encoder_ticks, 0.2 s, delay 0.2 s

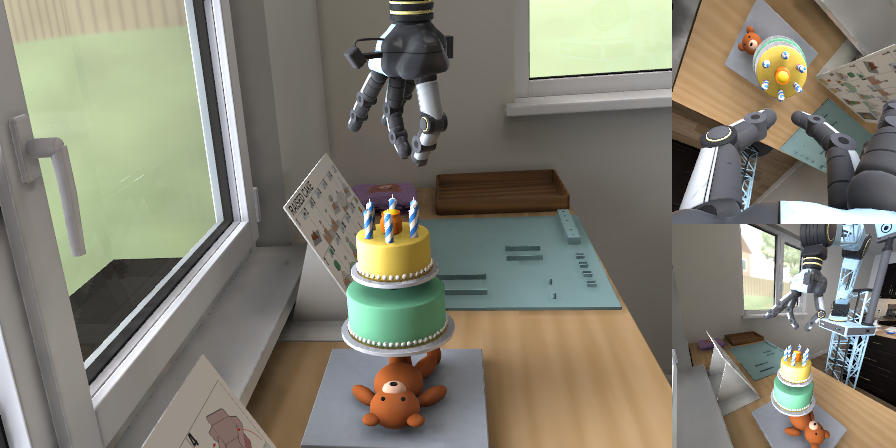R joints -55 41 -24 70 12 70 68, 673 523 1174, 7 -3 -100, 82 -57 7, 19, tips 0 -23 176, 30 124 157, 0 20 178, -30 124 157. Torso joints 557. Camera 235 1447 1398, 51 -81 -31, -86 -51 -9
1421,2509,1780,2846,2188,2844,2817,19,0,-23,176,30,124,157,0,20,178,-30,124,157,557

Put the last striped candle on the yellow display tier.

1416,2505,1763,2824,2195,2876,2812,19,0,-22,176,30,124,157,0,20,178,-30,125,157,557
